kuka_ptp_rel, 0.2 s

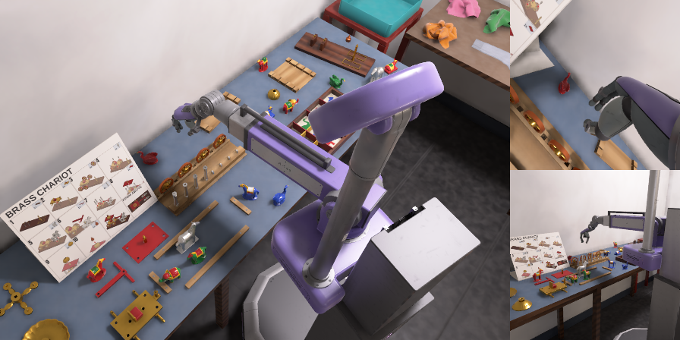R joints -17 89 51 9 -51 -18, 657 217 172, 5 -3 -100, 86 51 3, 26, tips 15 27 122, 24 68 123, 7 68 123, -8 31 78, -18 32 70. Torso joints 682. Base. Camera -303 625 1405, 45 -35 -82, -55 -83 5

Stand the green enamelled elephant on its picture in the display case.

PTP_REL {A1 -3.59, A2 0.13, A3 1.3, A4 7.22, A5 -3.06, A6 -12.42}
GRIP(26.7)
